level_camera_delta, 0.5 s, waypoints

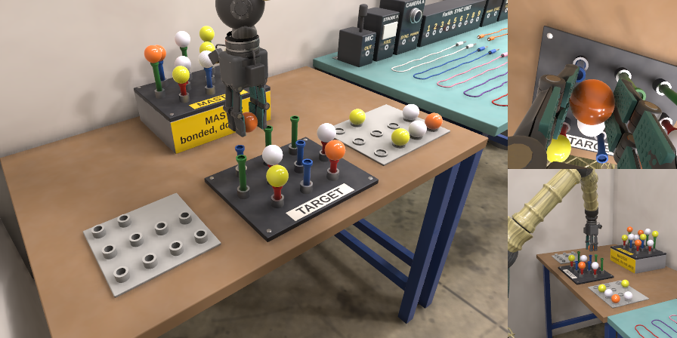R -29 378 737, 1 100 0, 83 -1 56, 40. Camera 514, -2 56 83, 100 4 0

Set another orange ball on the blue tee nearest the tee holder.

R482534492500500501492
